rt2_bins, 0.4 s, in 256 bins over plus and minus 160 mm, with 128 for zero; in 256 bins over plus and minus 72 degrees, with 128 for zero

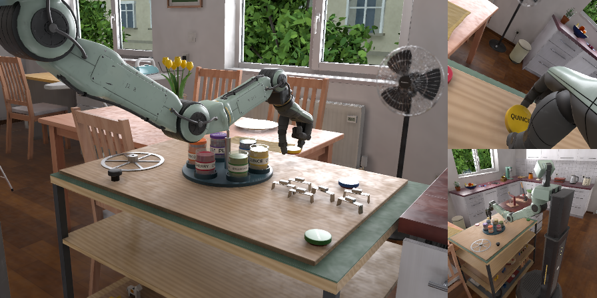R 884 -35 69, 1 0 -100, 99 -17 1, 32, tips 19 21 149, 19 90 150, 8 53 80, -13 49 72. Base. Camera -305 -811 457, 71 65 -27, 67 -74 1

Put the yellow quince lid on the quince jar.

0 81 132 162 128 128 122 218 128 128 128 128 128 128 128 128 126 128 129 126 128 128 128
